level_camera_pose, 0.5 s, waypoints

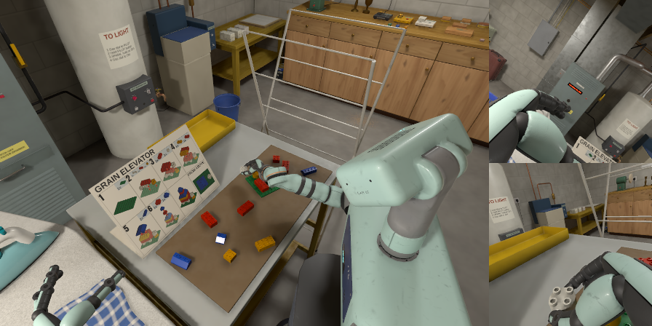R -12 818 852, -79 57 22, 27 -1 96, 16, tips 13 19 104, 13 58 105, 5 37 56. L -239 397 193, 7 13 99, 100 -3 -7, 81, tips 13 10 103, 18 -89 104, 3 -89 105. Base. Camera 893, -1 68 74, 100 1 0
R497704463421557522527499596016t500500500i500500500m500500500 L440599298507513599600497493081t500500500i500500500m500500500 B500500500

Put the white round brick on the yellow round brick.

R513704469420557482477499597001t501514497i502486496m500500497
